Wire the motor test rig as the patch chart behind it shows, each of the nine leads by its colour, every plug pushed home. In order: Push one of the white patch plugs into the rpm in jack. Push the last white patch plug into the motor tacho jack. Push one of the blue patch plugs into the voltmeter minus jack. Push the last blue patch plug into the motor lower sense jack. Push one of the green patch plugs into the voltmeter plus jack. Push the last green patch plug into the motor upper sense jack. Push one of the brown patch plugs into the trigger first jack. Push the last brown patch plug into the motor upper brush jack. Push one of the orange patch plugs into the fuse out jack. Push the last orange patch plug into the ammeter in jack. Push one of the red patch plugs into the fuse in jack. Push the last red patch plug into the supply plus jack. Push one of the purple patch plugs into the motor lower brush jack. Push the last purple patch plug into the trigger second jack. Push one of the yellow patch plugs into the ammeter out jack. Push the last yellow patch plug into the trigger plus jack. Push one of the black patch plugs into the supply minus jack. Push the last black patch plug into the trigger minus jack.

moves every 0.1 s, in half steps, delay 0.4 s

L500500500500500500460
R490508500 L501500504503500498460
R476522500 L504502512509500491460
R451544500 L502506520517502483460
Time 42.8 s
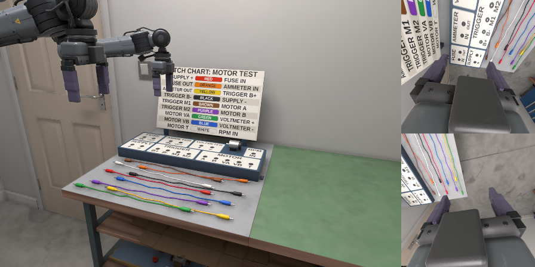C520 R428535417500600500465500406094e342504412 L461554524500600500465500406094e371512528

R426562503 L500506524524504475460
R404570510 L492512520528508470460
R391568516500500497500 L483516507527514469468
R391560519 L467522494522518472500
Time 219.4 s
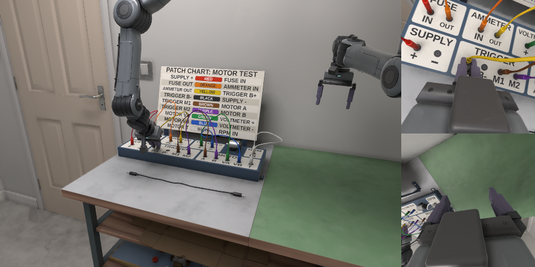C520 R626559497498600502586502449094e622518407 L453606508516574565597499477011e445483479

L502512496494500502500
L500500500498500501500
L498498501
hold
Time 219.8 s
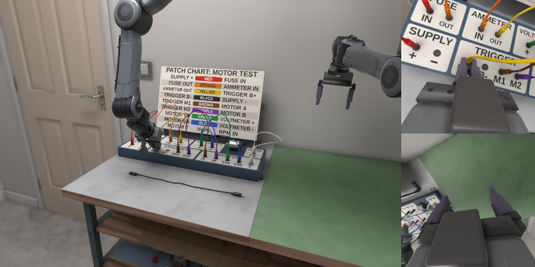C520 R626559497498600502586502449094e622518407 L453607508516574565597499477011e446484478

hold
hold
L498498501500500500511
hold
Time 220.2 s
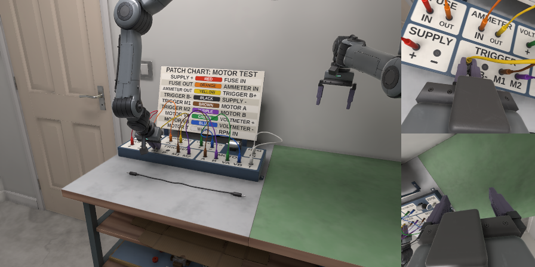C520 R626559497498600502586502449094e622519407 L453607508516574565597499477011e445483478

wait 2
L499494491
L495486476500502500500
L489478457500512500500e492490496
L484470436500530500500
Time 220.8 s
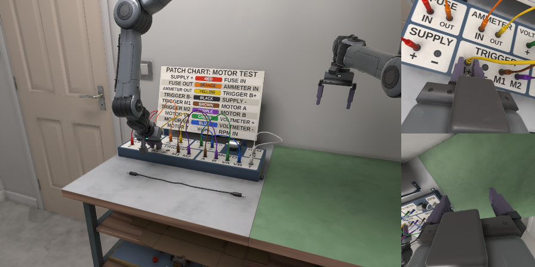C520 R626559497498600502586502449094e622519407 L453607508516574565597499477022e445483479

L480466431498542501500
L480470431494548502500
L484478440487548507500
L487484450480544514500
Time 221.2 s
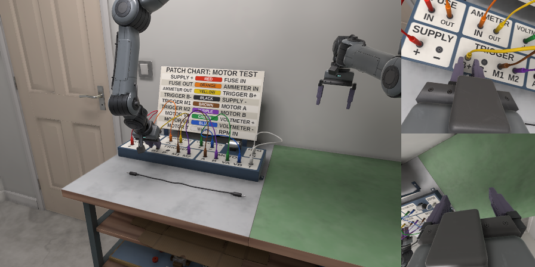C520 R626559497498600501586502449094e622519407 L452604503518575564596500473022e444481478

L488488459476540522500
L488490462474538526500
L488492467475538527500
L489496471478538531500
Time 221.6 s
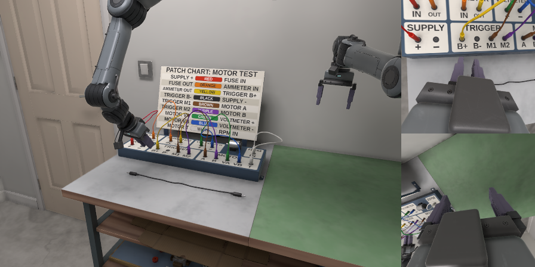C520 R626559497498600501586502449094e622519407 L448597488536578550581500442022e441476478

L491498474479536532500
L493500476480536534500
L494502477484536536500
L495502479485534538500
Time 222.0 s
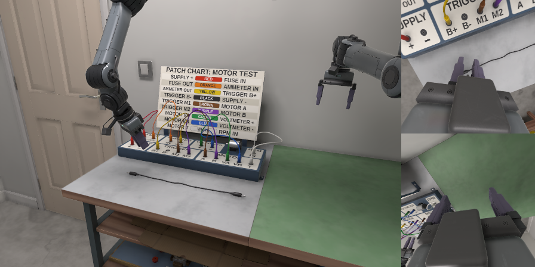C520 R626559497498600502586502449094e622519407 L445595480532592524561500420022e438465493

L494504482486534539500
L495506486492534540500
L496510488495534541500
L497514490496532542500
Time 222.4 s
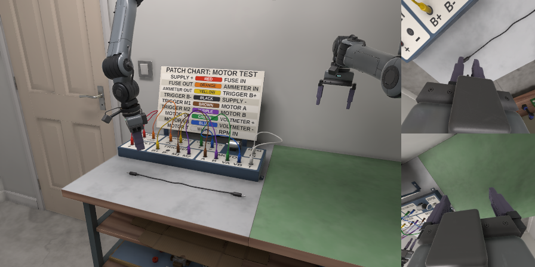C520 R626559497498600502586502449094e622519407 L443595474510599505536501407022e439457502

L497516492499532543500
L498518494500532542500e521564485
L498522494505532541500
L500526497507532541500
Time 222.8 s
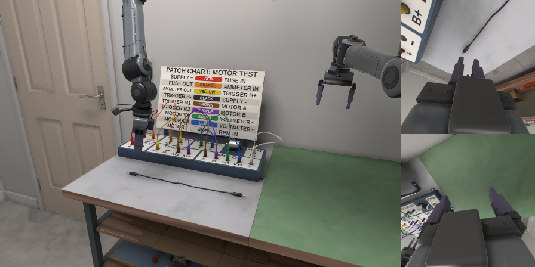C520 R626559497498600502586502449094e622519407 L442596471480598498510501401022e441459504

L501530494509528540500
L500536497511524536500
L502536499510516527500
L502532499507506517500
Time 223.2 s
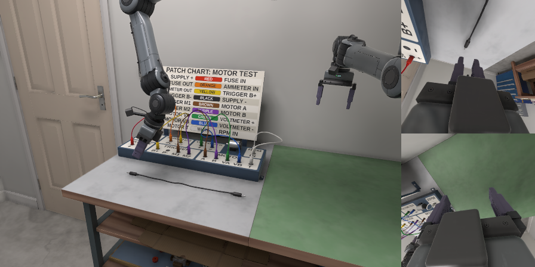C520 R626559497498600502586502449094e622519407 L442600469451587508485500401022e445472500

L500522500504500509500
L499510498
hold
hold
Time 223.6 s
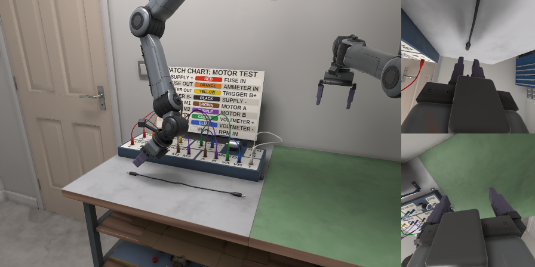C520 R626559497499600501586502449094e622519407 L442607469433570523467500406022e454490492

hold
L473520514500498500500
L451538525500496500500
L464534518
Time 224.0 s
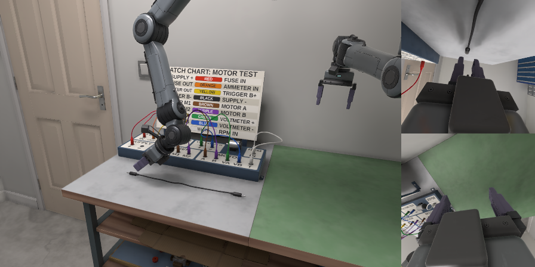C520 R626559497498600502586502449094e622519407 L442610468430567525467500406022e457493489

L491524504
L502518499
L503510500
L501504502
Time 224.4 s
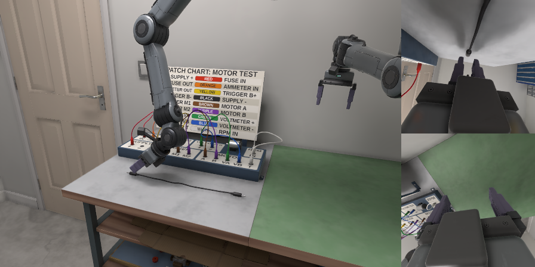C520 R626559497498600502586502449094e622519407 L436614471429566524468500405022e457494488

hold
hold
L500500500500500500478
hold
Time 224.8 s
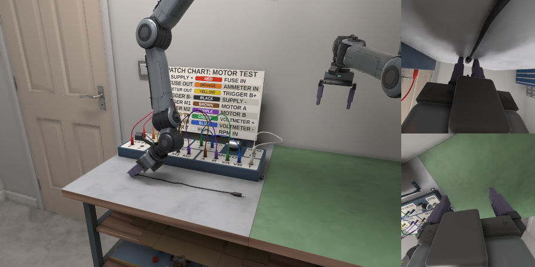C520 R626559497498600501586502449094e622519407 L435619472429567523469500405022e459497486

hold
hold
hold
hold
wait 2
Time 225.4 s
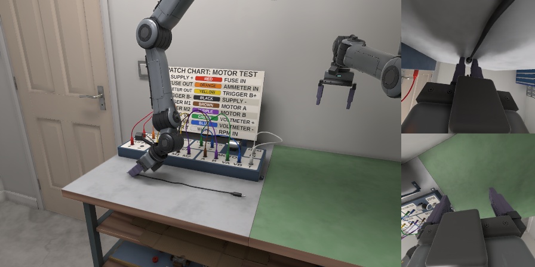C520 R626559497498600502586502449094e622519407 L435619472429567523469500405012e460497486

L500482500499500498500
L498462501498496497500
L492446506495484486500
L494442509494472475500
L493444517496464466500
L496450518496460463500
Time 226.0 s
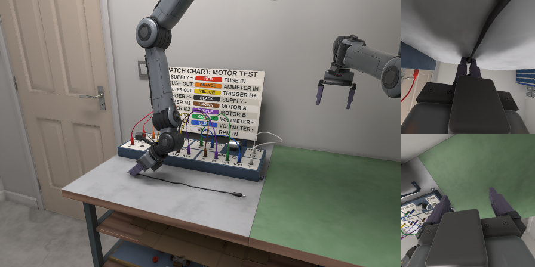C520 R626559497498600501586502449094e622519407 L436617472430567523469500405011e458496487

L497458520498460462500
L496464522501460460500
L495470523504458460500
L495474523507458461500
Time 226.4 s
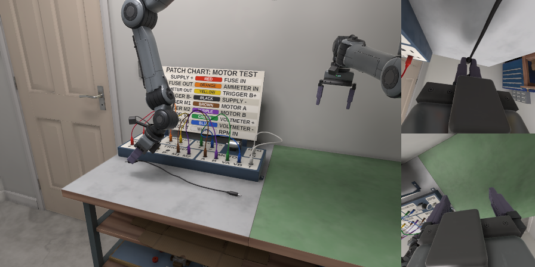C520 R626559497498600502586502449094e622519407 L434605474439579509487501401011e445478494

L499480526509460461500
L497482527513460464500
L497486530516460464500
L497488530519460464500
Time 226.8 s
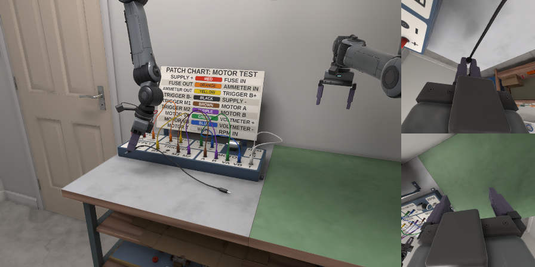C520 R626559497498600502586502449094e622519407 L433597479464593494518501402011e440459503

L498492531521460468500
L499496533523460471500
L500498534526460471500
L501500536529458472500
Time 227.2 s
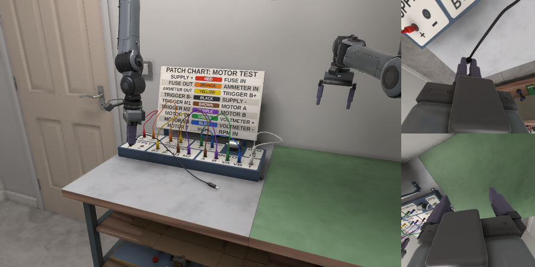C520 R626559497498600502586502449094e622519407 L433593485493600497548500412011e439450506

L502506540531458475500
L503510542532460480500
L504516546534460483500e504558440
L504520551536460484500
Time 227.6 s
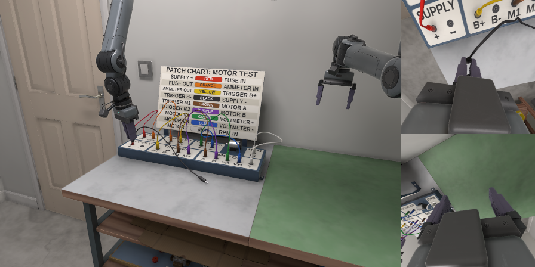C520 R626559497498600502586502449094e622519407 L432591492515598516572500431011e437452501

L508528553532464490500
L508530549525470494500
L507528544515482497500
L507526534506494498500
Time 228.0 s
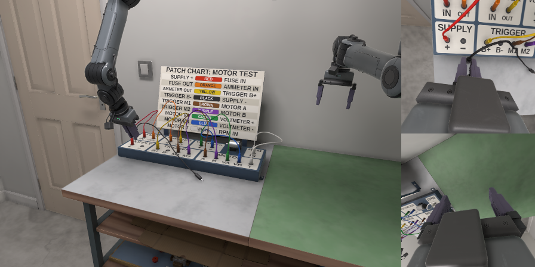C520 R626559497498600502586502449094e622519407 L433593502522587544590500457011e437463489

L502514520
hold
hold
hold
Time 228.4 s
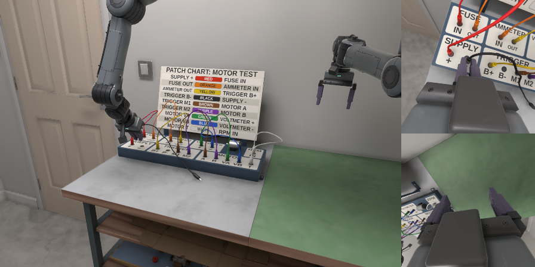C520 R626559497498600501586502449094e622518407 L435599512515576564597500477011e441475479

L500508500
L500512500
L502512499
L498510501
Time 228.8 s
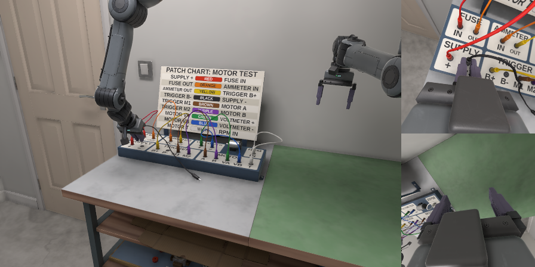C520 R626559497498600502586502449094e622518407 L435601515515575564597500477011e442477479

L500510500
L502510499
L499508498
hold
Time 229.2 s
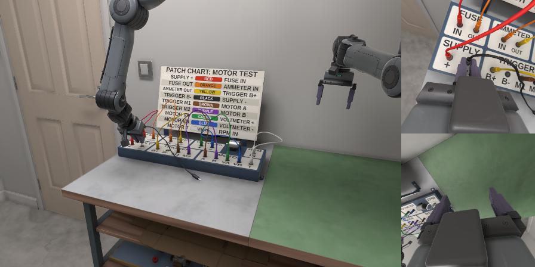C520 R626559497498600502586502449094e622518407 L435603515515575564597500477011e443479478

hold
L500512497
L501520494497500502500
L504524492494500502500
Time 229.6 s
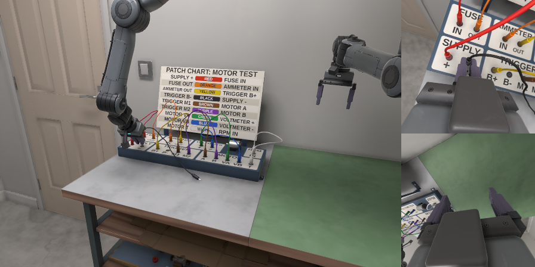C520 R626559497498600502586502449094e622518407 L435605515516575565597500477011e444481476

L505528489
L506528488493498500500
L506526488
hold
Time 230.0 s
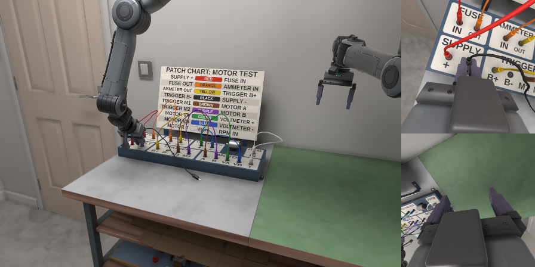C520 R626559497498600502586502449094e622518407 L435606515516574565597500477011e445483475

hold
hold
L501512494494500502500
L497500500498500501500
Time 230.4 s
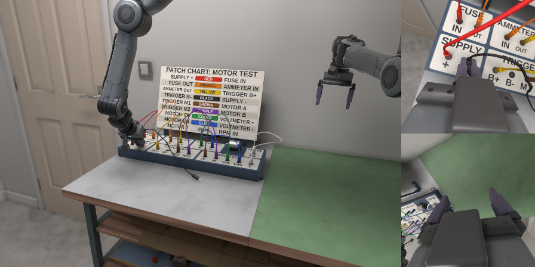C520 R626559497498600502586502449094e622518407 L435607515516574565597500477011e446485474

L498496501
hold
hold
hold
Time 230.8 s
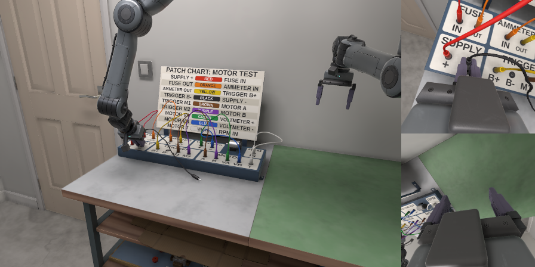C520 R626559497498600502586502449094e622519407 L435607515515574565597500477011e446485474

L500500500500500500500
hold
hold
hold
L500500500500500500511
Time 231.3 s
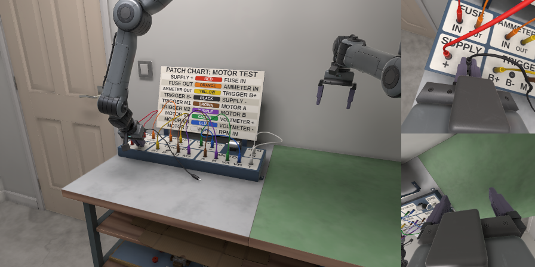C520 R626559497498600502586502449094e622519407 L435607515515575565597500477011e446484475

hold
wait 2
L499500498
L496492488
L493482470
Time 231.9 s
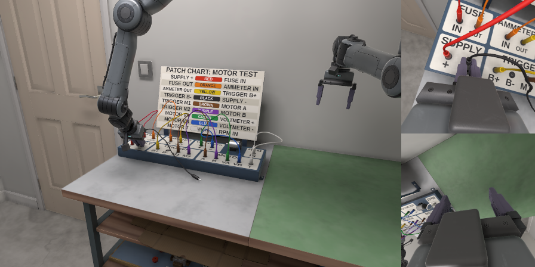C520 R626559497498600502586502449094e622518407 L435607515515575565597500477013e446484475

L499472444502492499500
L509466423502482499500
L529466413498472501500
L548470416494466502500
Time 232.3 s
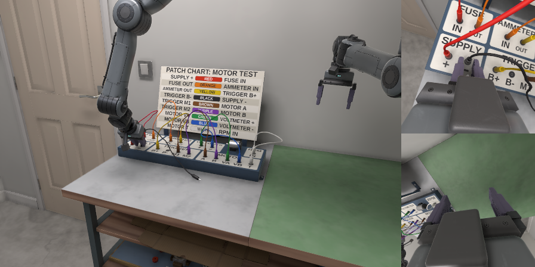C520 R626559497498600502586502449094e622518407 L435606514515575565597500477022e445483475

L559480428480466500500e481466511
L562488439469466498500e482462540
L564492452462468495500
L566496455460470492500
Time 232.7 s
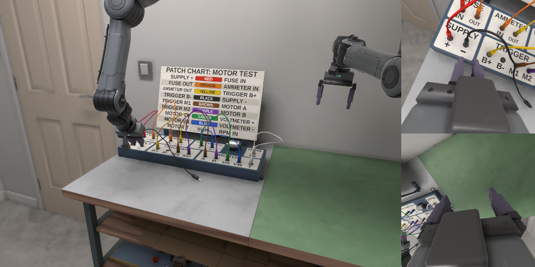C520 R626559497498600501586502449094e622518407 L437599498507575566599500490022e440476471

L567500462459472490500
L564502466457472489500
L565504474458472486500
L563508475458474483500
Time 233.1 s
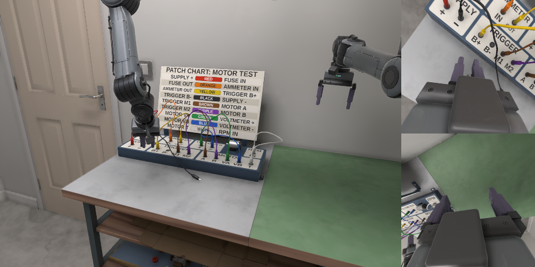C520 R626559497498600502586502449094e622519407 L451596484492587548599500516022e437468477

L561512479459474480500
L559512480460472479500
L556514482461474476500
L554518483460474475500
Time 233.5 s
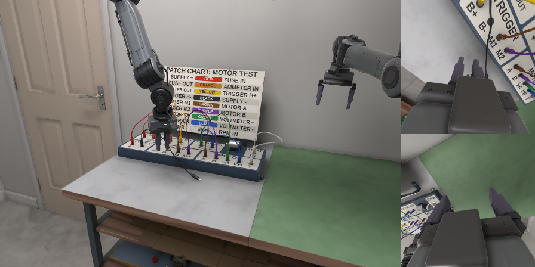C520 R626559497498600502586502449094e622519407 L465596476493598517593500537022e436462488

L552524487461474473500
L550528491463474472500
L542528490467478472500
L533530494474482474500
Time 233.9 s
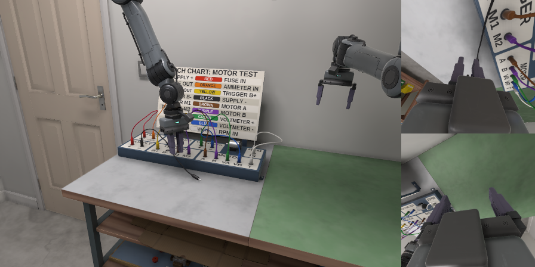C520 R626559497499600502586502449094e622519407 L479598472508599489584499554022e438462493

L520530498480488482500
L512528499487496489500
L506518501495500493500
hold
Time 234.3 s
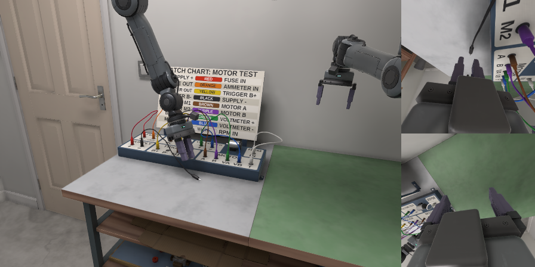C520 R626559497499600502586502449094e622519407 L489604469532589467572500569022e441471491

hold
hold
L508522487494500495500
L515542477490500490500
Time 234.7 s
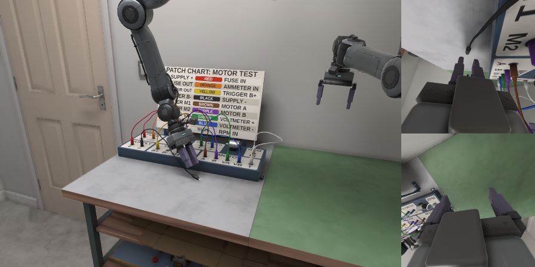C520 R626559497499600502586502449094e622519407 L493610469543581460569500573022e445480489

L516538484493500493500
L504526495
L497516502
L499510498
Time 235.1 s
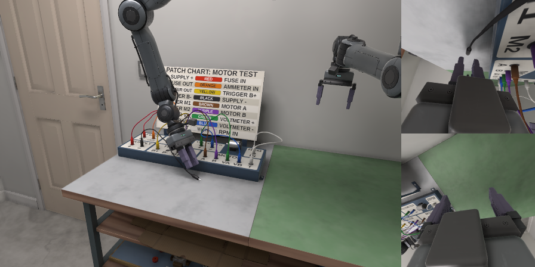C520 R626559497498600502586502449094e622519407 L493611468544579458569500573022e447482488

hold
L500502500
L501500502500500500478
hold
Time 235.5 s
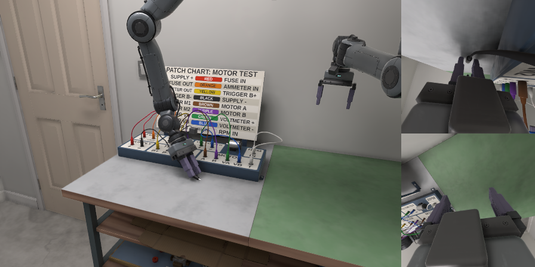C520 R626559497498600502586502449094e622519407 L495618466547577456569500573022e452489487

L500500500
hold
hold
hold
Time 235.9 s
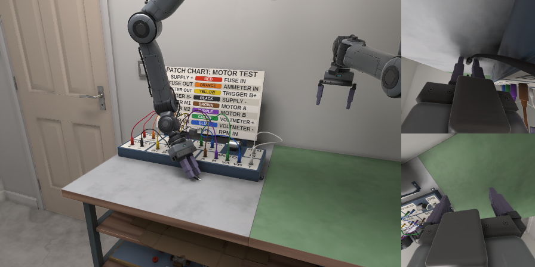C520 R626559497498600502586502449094e622519407 L495619466547577456569500573022e453490487

hold
hold
L498482501500502500500
L497460502504504502500
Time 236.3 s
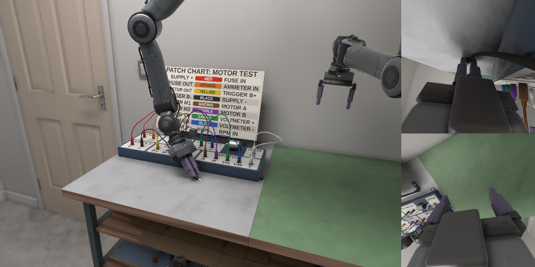C520 R626559497498600502586502449094e622519407 L495619466547577456569500573011e453490487

L486444505513512511500e455434523
L480434510522520521500
L474436516530528525500
L471444518535530524500
L468454520536530523500
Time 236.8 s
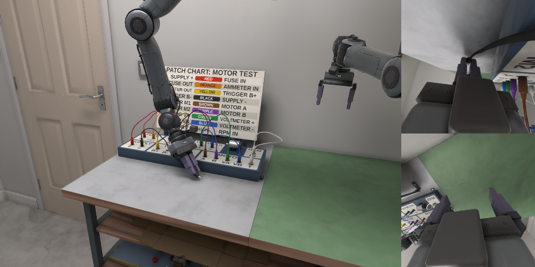C520 R626559497498600502586502449094e622519407 L495614466545578456570500572011e449486487

L465462523538532522500
L464470526540532518500
L464476528542530517500
L460482531542530514500
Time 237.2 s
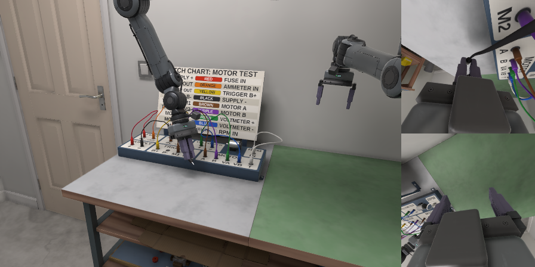C520 R626559497498600502586502449094e622519407 L489601469523592468582500557011e441469495

L462488532543532511500
L461492535544532510500
L462496540546530509500
L463502544546532506500
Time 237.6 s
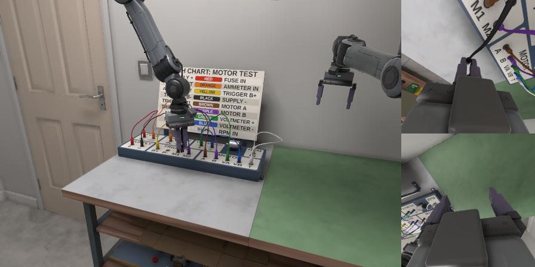C520 R626559497498600502586502449094e622519407 L481594474503600494594499535011e438460497

L464508546546532502500
L470514551548532498500
L475520555546532496500
L485528558540528494500
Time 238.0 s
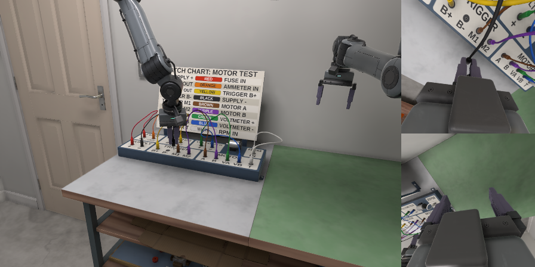C520 R626559497498600501586502449094e622519407 L473591482497597526599499512011e436462490

L491534556531522495500
L497532547518512497500
L503526532
L503514518
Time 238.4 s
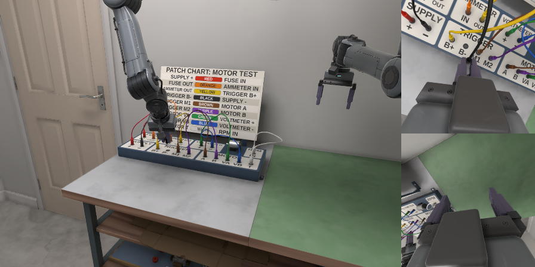C520 R626559497498600501586502449094e622519407 L466594493507582557599500487011e438470478

hold
hold
hold
hold
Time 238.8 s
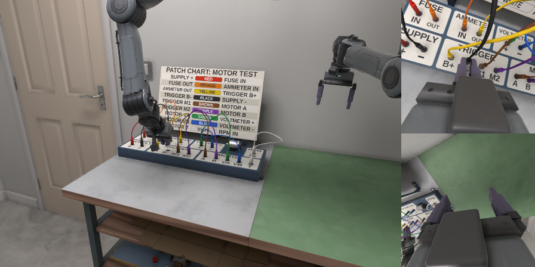C520 R626559497498600502586502449094e622519407 L464600503516572567597500477011e442479474

L500506500
L500512500503502500500
L500512500
L500510500500500500500
L498510501
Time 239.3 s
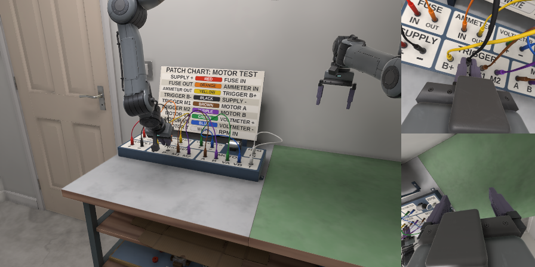C520 R626559497498600502586502449094e622519407 L465601504516573567597500477011e442479474

L500510500
L500508497
hold
hold
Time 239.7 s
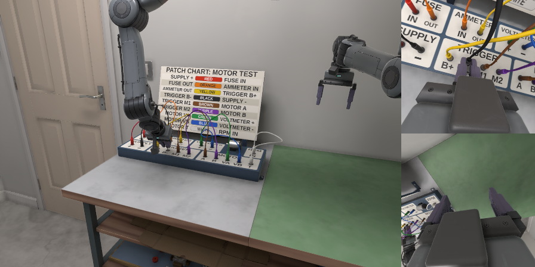C520 R626559497498600501586502449094e622519407 L465603504516572567597500476011e444482472

L500512497496500501500
L501520494
L501524492496500501500
L503528490494500502500
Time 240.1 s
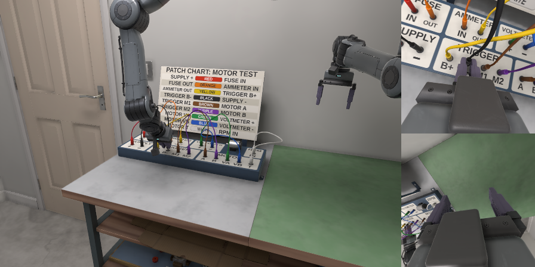C520 R626559497498600502586502449094e622519407 L465604504516572568597500477011e445483471

L503528490492500503500
L503524490490500503500
hold
hold
